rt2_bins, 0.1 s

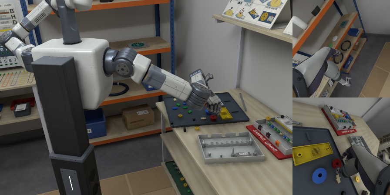R 398 -590 50, 0 0 -100, -54 -84 1, 17, tips 16 24 124, 15 70 126, 7 43 74, -10 41 66, -22 39 59. L 550 296 464, 0 0 -100, -100 0 0, 96, tips 15 12 123, 21 -106 124, 4 -106 125, -13 -107 122, -28 -104 102. Base. Camera -962 -608 814, 86 25 -44, 26 -97 -6

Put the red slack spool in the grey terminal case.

0 128 128 128 128 128 128 204 128 124 128 128 132 129 128 128 128 128 128 128 128 128 128 128 128 128 128 128 128 0 128 128 128 128 128 128 128 128 128 128 128 128 128 128 128 128 128 128
